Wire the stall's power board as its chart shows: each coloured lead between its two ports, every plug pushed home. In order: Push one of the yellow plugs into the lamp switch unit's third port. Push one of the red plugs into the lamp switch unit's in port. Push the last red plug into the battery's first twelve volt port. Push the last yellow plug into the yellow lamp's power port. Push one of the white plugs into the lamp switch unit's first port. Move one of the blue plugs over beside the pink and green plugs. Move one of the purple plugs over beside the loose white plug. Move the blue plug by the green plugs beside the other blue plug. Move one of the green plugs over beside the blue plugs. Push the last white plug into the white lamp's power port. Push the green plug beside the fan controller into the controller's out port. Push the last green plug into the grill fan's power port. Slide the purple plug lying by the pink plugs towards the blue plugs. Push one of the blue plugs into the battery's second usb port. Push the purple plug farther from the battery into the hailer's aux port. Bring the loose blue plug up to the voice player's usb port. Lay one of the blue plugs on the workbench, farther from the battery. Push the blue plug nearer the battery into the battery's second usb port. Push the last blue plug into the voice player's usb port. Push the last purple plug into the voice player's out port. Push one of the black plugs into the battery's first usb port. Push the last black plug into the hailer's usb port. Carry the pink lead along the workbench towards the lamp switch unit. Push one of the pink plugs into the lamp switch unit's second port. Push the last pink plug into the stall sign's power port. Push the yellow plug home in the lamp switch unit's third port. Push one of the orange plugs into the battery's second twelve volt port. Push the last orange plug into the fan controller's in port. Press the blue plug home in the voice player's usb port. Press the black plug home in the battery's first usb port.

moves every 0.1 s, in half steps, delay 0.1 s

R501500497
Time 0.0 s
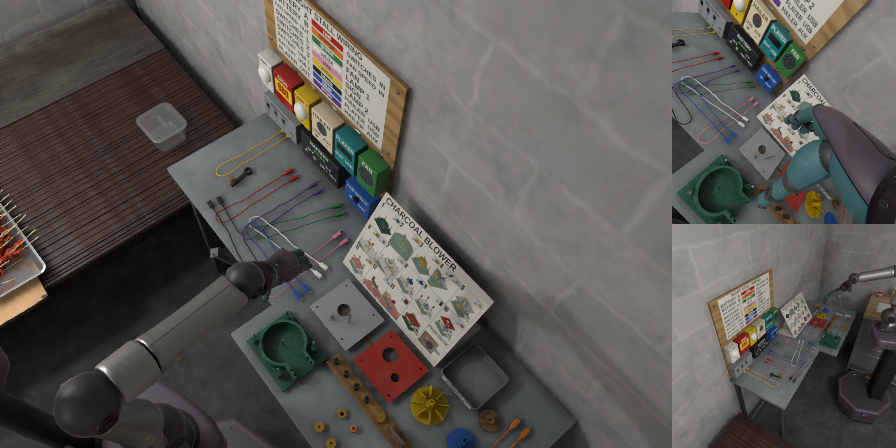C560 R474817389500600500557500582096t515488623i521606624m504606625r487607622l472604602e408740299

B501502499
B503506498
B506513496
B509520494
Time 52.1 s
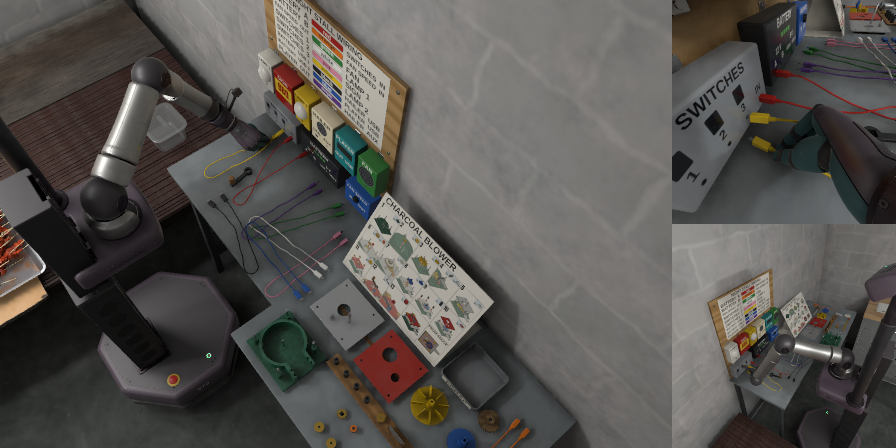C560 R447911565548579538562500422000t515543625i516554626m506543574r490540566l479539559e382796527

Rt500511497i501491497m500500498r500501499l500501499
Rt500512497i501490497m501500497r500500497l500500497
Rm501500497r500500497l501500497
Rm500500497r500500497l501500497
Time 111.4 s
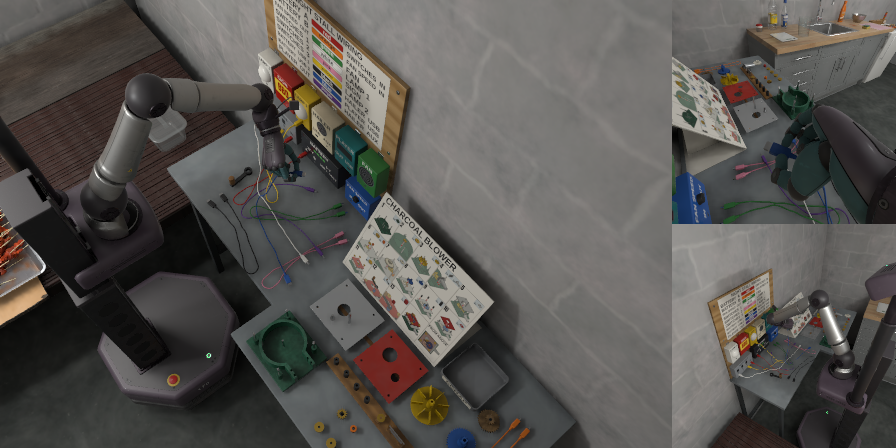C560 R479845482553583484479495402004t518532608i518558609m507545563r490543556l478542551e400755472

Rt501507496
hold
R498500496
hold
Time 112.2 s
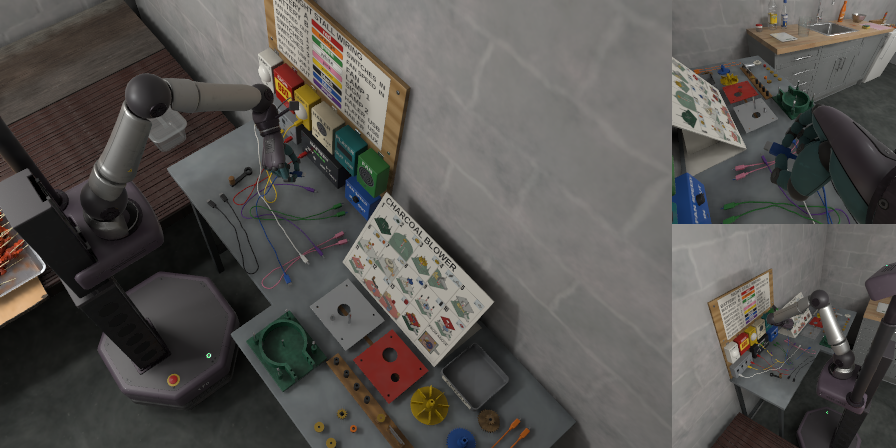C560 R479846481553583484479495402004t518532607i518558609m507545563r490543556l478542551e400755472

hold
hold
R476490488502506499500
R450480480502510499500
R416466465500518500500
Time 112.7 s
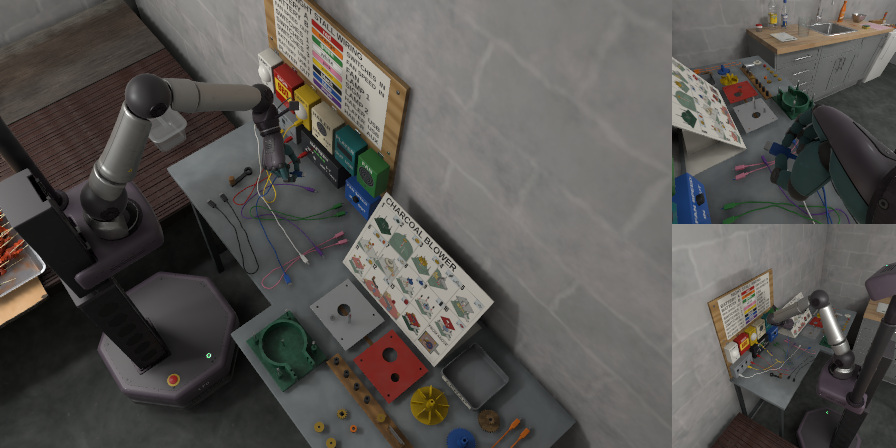C560 R479845481553583484479495402004t518532607i518558609m507545563r490543556l478542551e399755472

R393458456500522500500
R379456449500526500500
R375462444500530500500t500508496i502491495
R383488432501536502500t499509495i502490494
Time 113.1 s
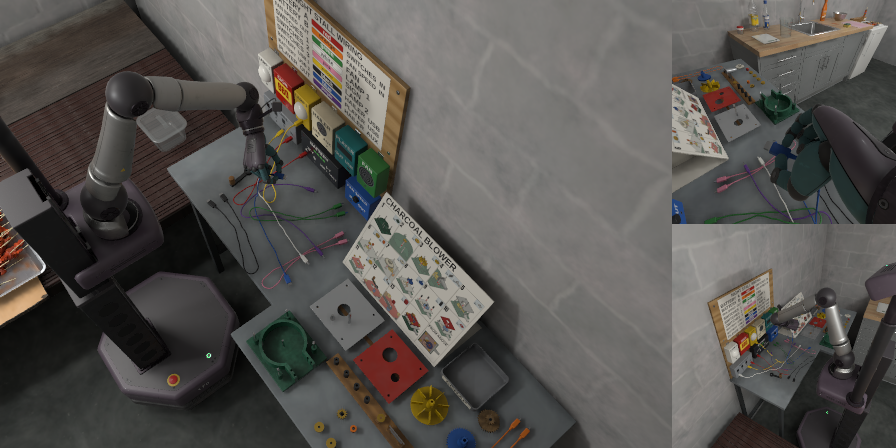C560 R464840475552583479469495405004t518532607i518558609m507545563r490543556l478542551e390748467

R395520420501542502500t500511494i503489493
R415554410501546502500t500512494i502488492
R434578404499548503500t501513493i502486491
R460596404499546503500
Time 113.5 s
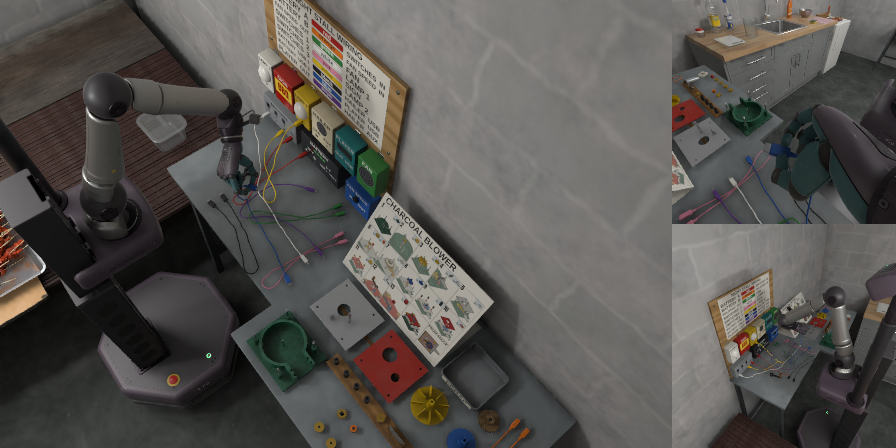C560 R447841464546583470451496413004t517532607i519558609m507545563r490543556l478542551e382745463

R485608407501544502500
R511614411500542500500
R527618415500540500500
R535618418500538500500
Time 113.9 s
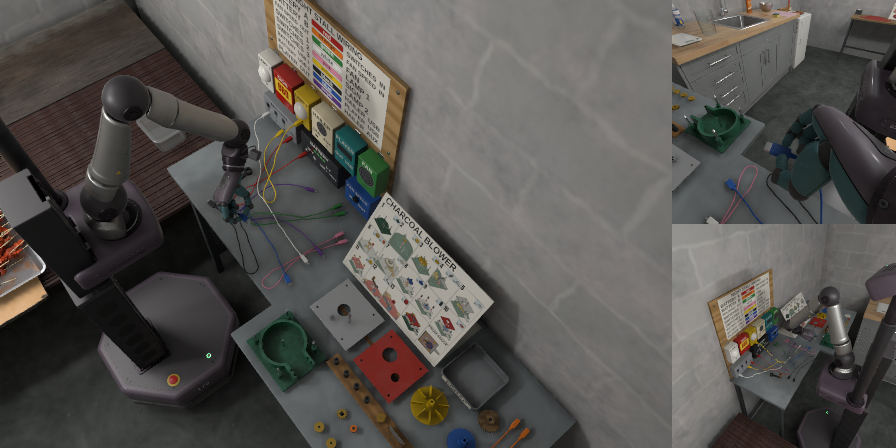C560 R443857449537583459431495428004t517532607i518558609m507545563r490543556l478542551e393749464

R541618420500536500500
R543616421500534500500
R549616425502530499500
R556614431502526499500
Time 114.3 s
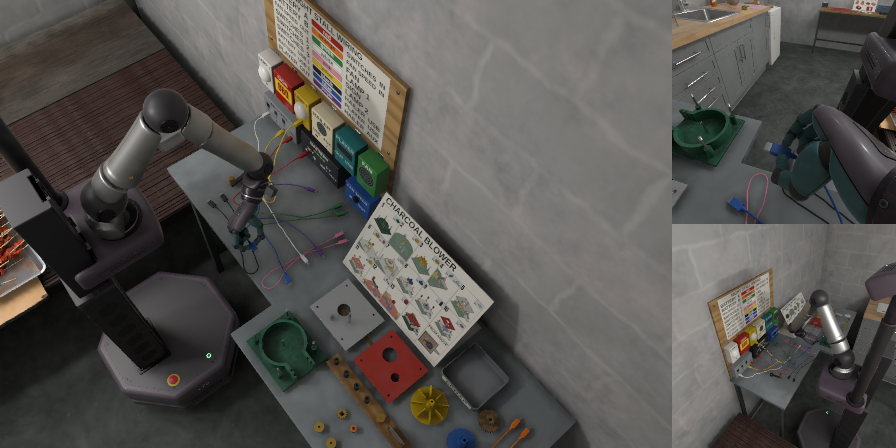C560 R449875436528583452418495444004t517532607i518558609m507545563r490543556l478542551e411762465

R561610438502524499500
R565608443500522500500
R567604446500520500500
R561598455500518500500
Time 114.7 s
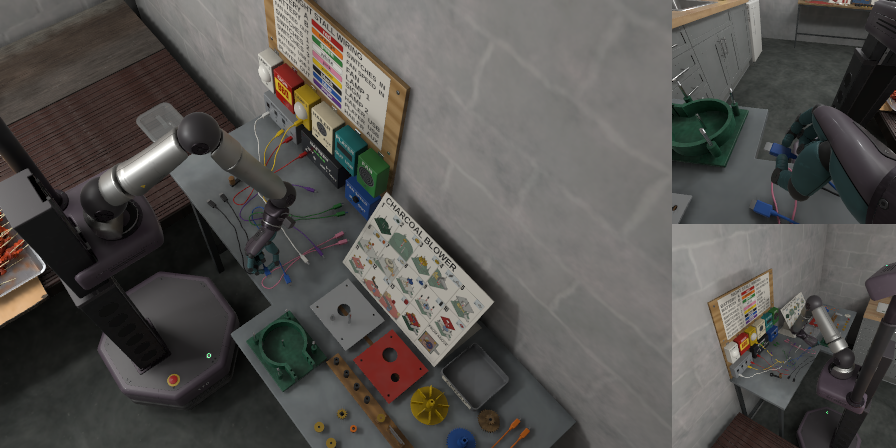C560 R458893426520583449410495456004t517532607i518558609m507545563r490543556l478542551e427778462

R553590461502514499500
R540574470501510497500e538584486
R528558480
R520544485499502498500t501512494i503487492
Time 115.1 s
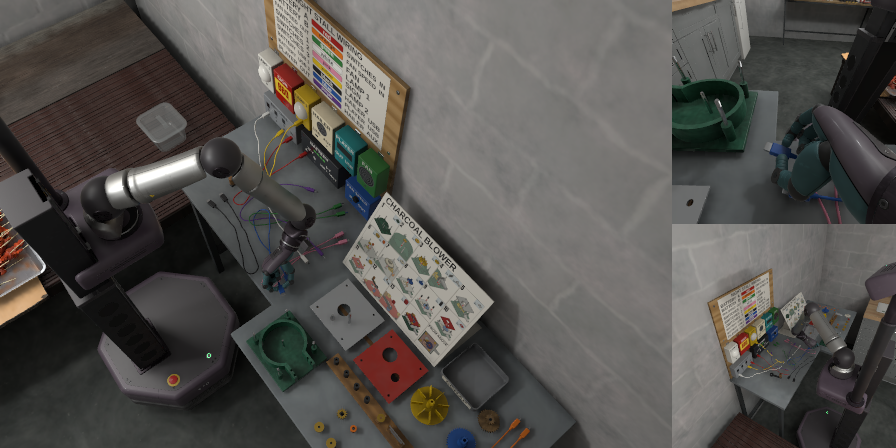C560 R467908419515584447407494464004t517532607i518558609m507545563r490543556l478542551e436795457

R515536489500502500500t500508496i502491495
R510524494t500506497i500492496
R505514496
Ri500492495
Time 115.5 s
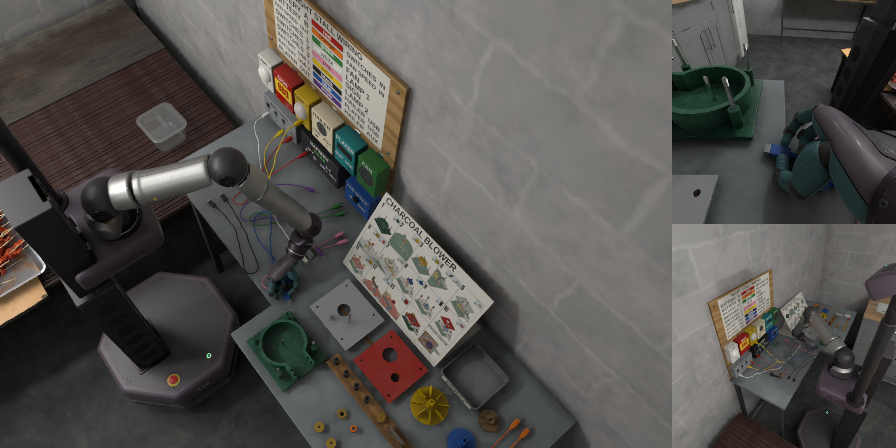C560 R470914417514583447406494466004t517532607i519558609m507545563r490543556l478542551e439802457

Rt501508496i501490495
Rt502509496i502489494
Rt502510495i503488493
Rt502511495
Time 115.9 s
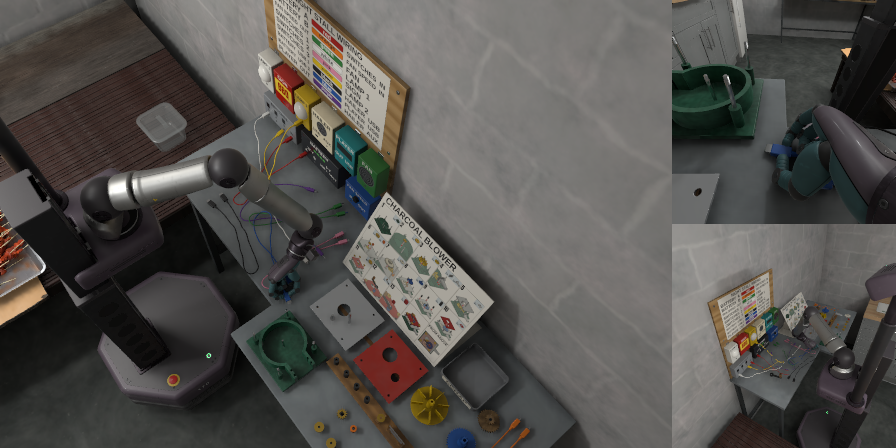C560 R470915417514583447406495466004t517533607i518559609m507545563r490543556l478542551e439802457

R499502498t501507496i501492495m500499503r500499502l500499501
R498500496t500500499i498501498m500498507r500498506l501498505
Rt500494502i497507499m500499507r500499506l500499505
Rt500493500i498508499m500500506r500499504l500499507
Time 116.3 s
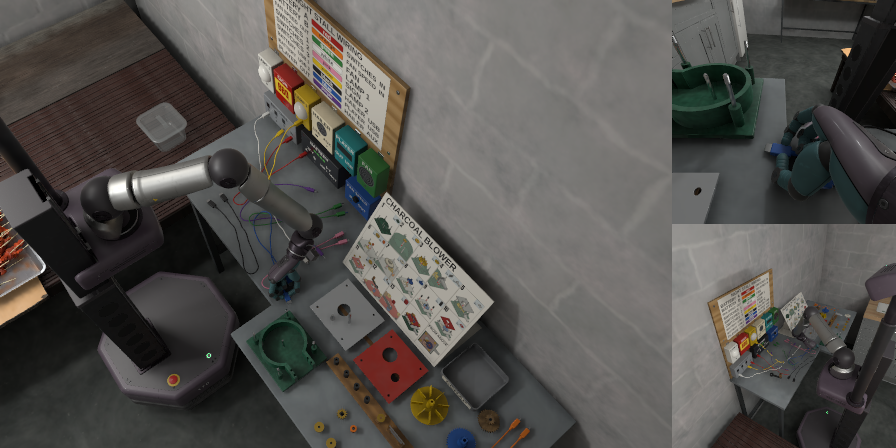C560 R470915417515584447406495466004t518533606i519560608m507544566r490542558l479540553e439802456

R499498498t500494501i498507500m500500505r500500502l500499506
R499496498t499495500i499503500r500500502
R497480499i499500500r500500502l501500503
R497460499t499499500i500499500r500500502
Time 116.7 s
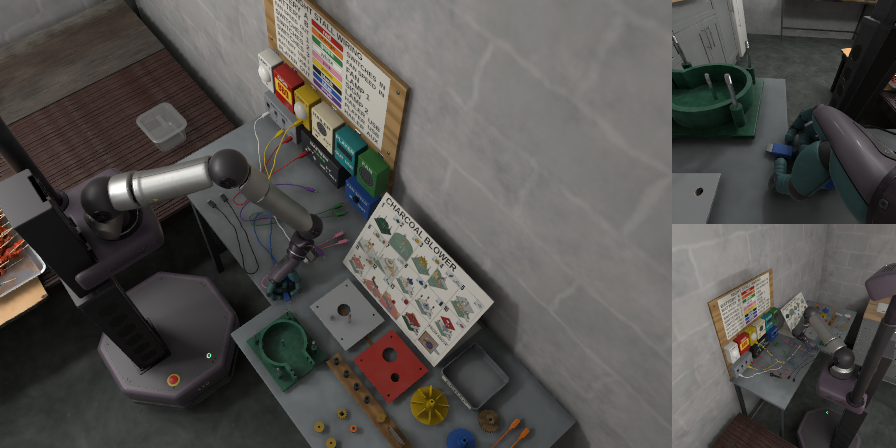C560 R471915417514584447406495466015t518526607i517568608m507543573r490541563l479539560e439802456

R491434495t500502500
R485414491r500499501l500500499
R478402483r500499501
R473400481
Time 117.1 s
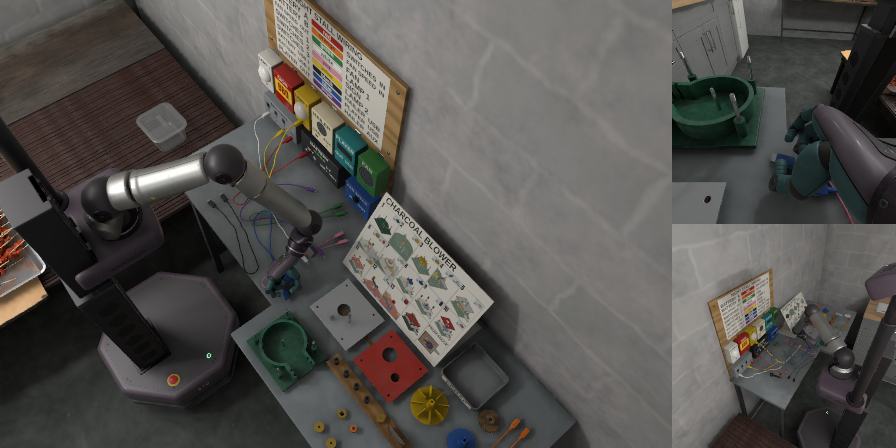C560 R470907416515584447406495466014t517526607i517567608m507543574r490541565l479539561e437795456

R474414480l500500499
R479434485
R487460490
R491480495
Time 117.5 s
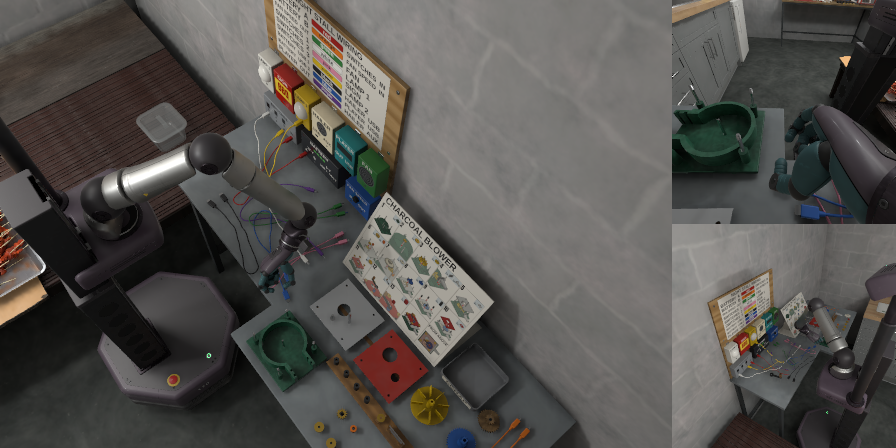C560 R466893413515584447406495466013t517527606i517567608m507543574r490540566l479539560e431783454

hold
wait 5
R496498502
hold
hold
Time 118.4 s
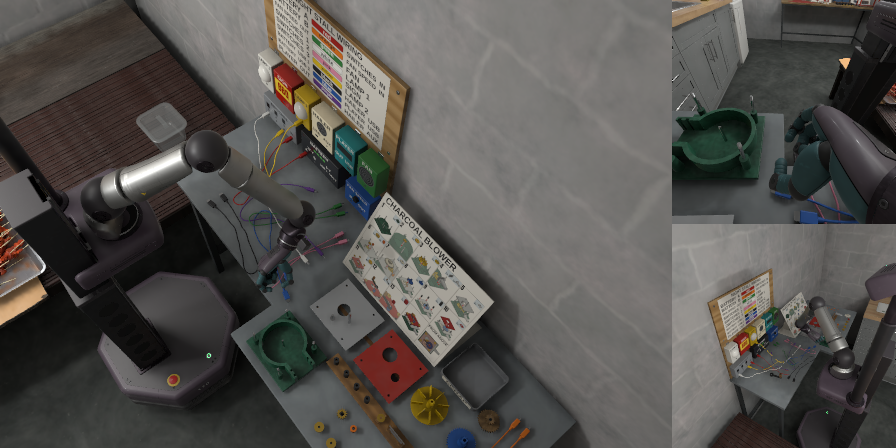C560 R465890413515583447406495466013t517527606i517567608m507543574r490540566l479539560e430781454

R498500501
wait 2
Rt500499501i499501502
Rt501494509i498509511
Rt500480517i497523517
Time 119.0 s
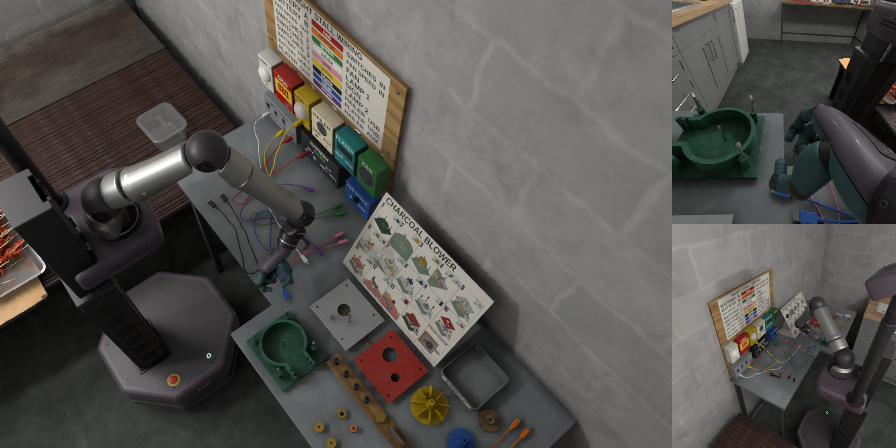C560 R465891413515583447406495466015t517526607i517568610m507543574r490540566l479539560e430781454

Rt500470515i499530513
Rt500470506i501523504
Rt498482500i501513498
Rt498491498
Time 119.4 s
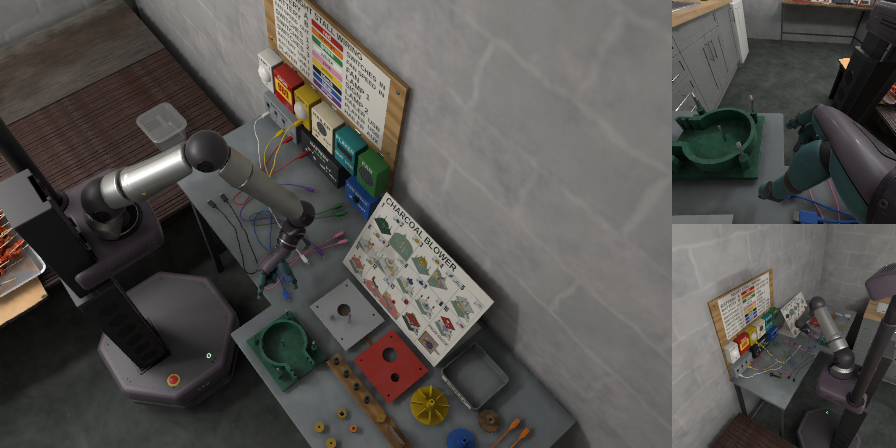C560 R465891413515583447406495466064t518493624i515601625m507543574r490540566l479539560e430781454

Rt498497499
hold
hold
R504500514500492500500t500508501i500497500e499500518
R510502528499482498500t500517501i500489500
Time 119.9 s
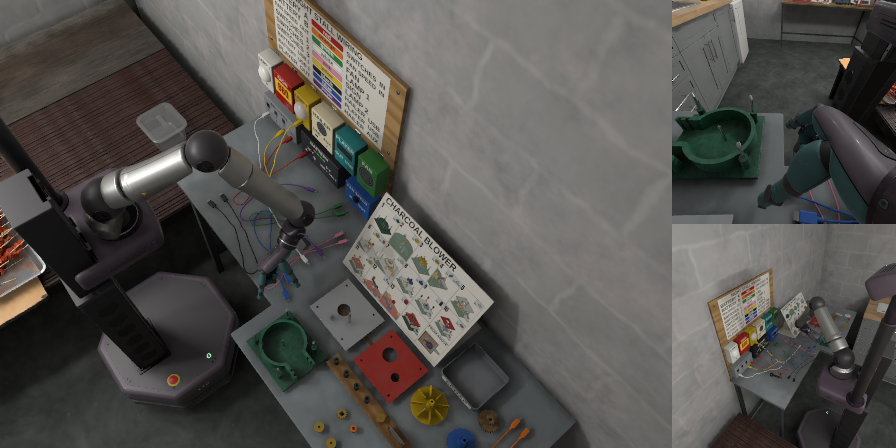C560 R465891413515583447406495466069t515488623i515601625m507543574r490540566l479539560e430781454

R516506548499470498500t500516501
R519508561499462498500t500513500i500494498
R523510571499456498500t500514500i500491499
R525512576500452496500t500513500i500487500
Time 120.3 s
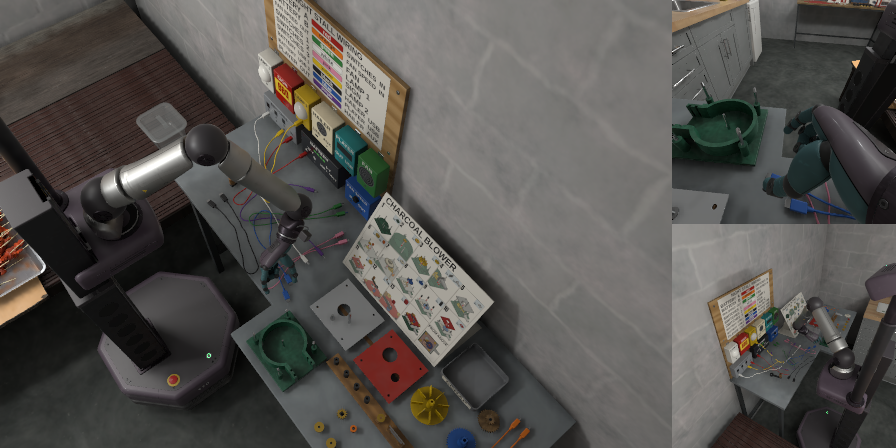C560 R468891419522583449411495454045t515506624i515589625m507543574r490540566l479539560e429781459

R527512575500452496500t500511500i500487500
R527512575500452496500t500509500i500488500
R527510575498452496500t500508500i500488500
R527512575499450498500t500508500i500491500
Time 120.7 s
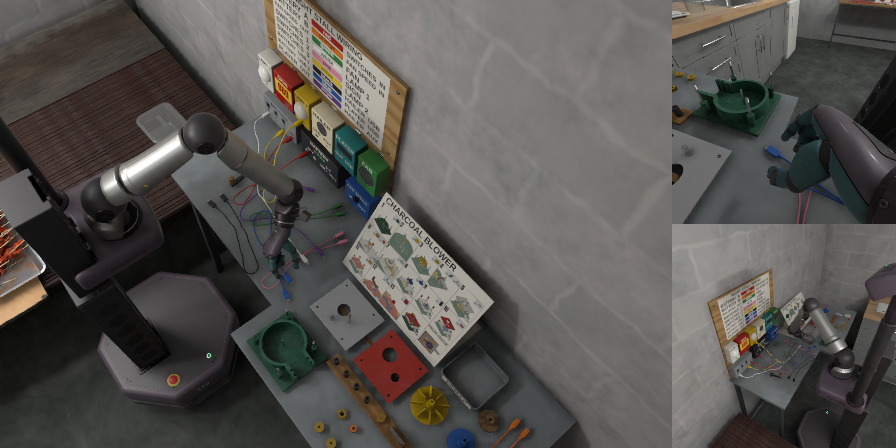C560 R473893431536583456426497433023t515521624i515574625m507543574r490540566l479539560e427780466

R527512575499450498500t500502500i500495500
R529512575501450497500t500503500i500498500
R529512575500452496500i500498499
R529512575500452496500t500509498i501490498m500500499r500500498l500500498
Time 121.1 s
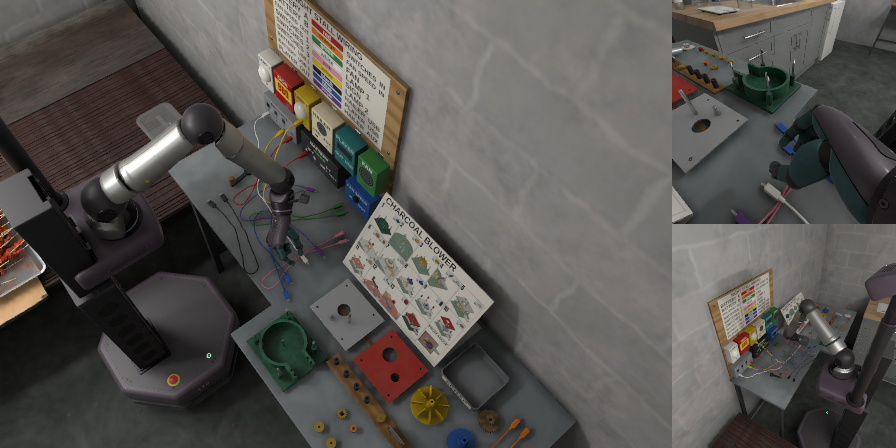C560 R478895443547582467446497416013t515526624i515565625m507543574r490540566l479539560e425780473

R529512575500452496500t500503499i500497499m499500500r499500500l501500500
R529512575501450497500t500510497i501491497m500500498r500500498l500500499
R530510572501450497500t499497501i499505501m500500501r500500501l500500501e484504539
R530510572501450497500i499506502
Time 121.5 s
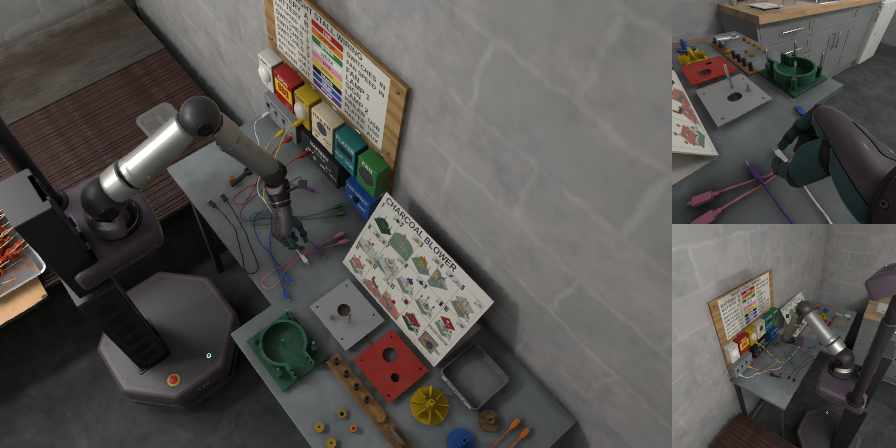C560 R483897456555581481470498405002t515533623i516558623m506543573r490540565l479539559e423780479

R530510572503452497500
R530512572503452497500t500498501
R530512572503452497500
R530512572501450497500
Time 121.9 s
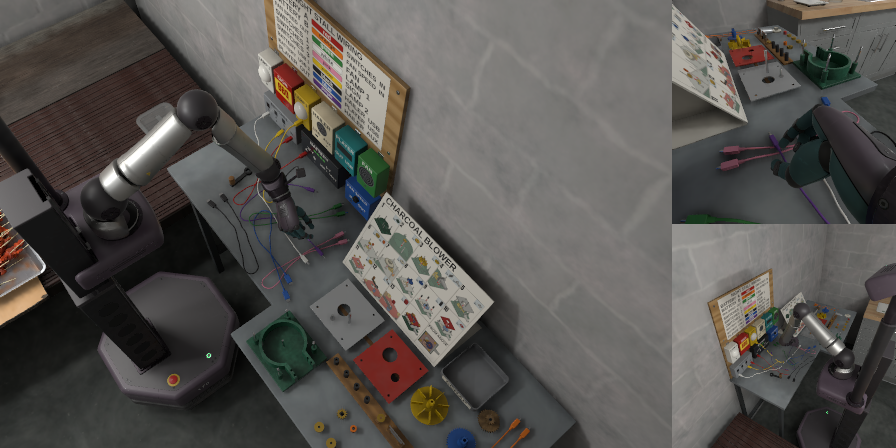C560 R488899468560580497496499400009t514530624i515563625m506543574r490540566l479539560e421781485

R530512572502450499500
R531512574502450499500
R532512571504452498500
R530510568503454497500
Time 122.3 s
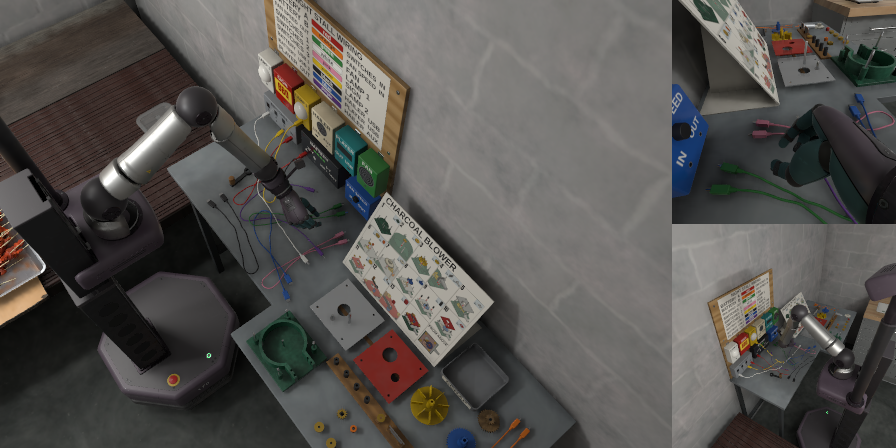C560 R494901480559580513523500403009t514529625i515563625m506543574r490540566l479539560e419782489

R526508556503462497500
R518506544501470497500
R511504526
hold
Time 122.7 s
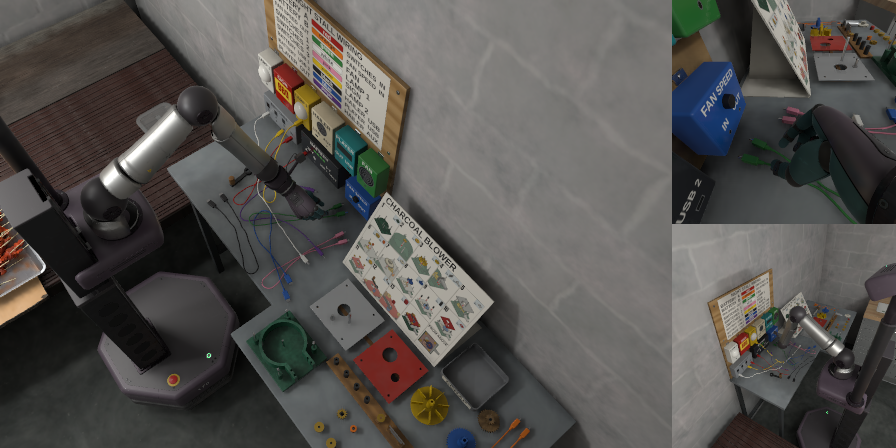C560 R498903490555579527544500410009t514529625i515563625m506543574r490540566l479539560e419784491

R502500504500496500500
hold
hold
hold
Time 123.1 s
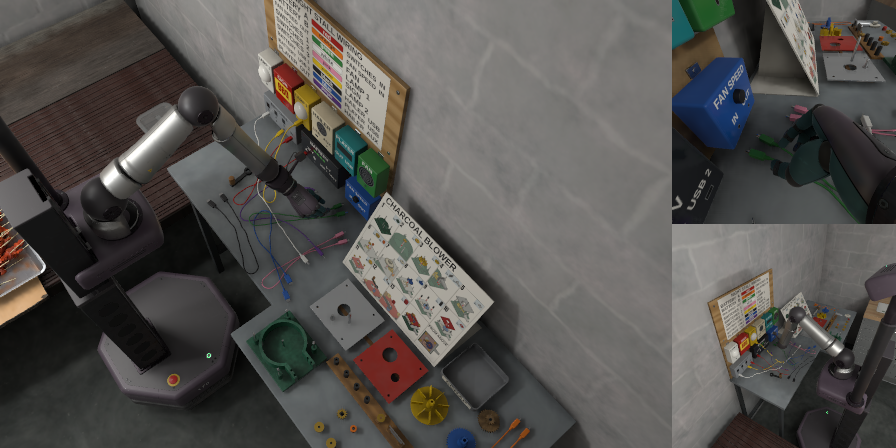C560 R499903492554579529547500412009t514529625i515563625m506543574r490540566l479539560e420785491

hold
hold
R500498496
hold
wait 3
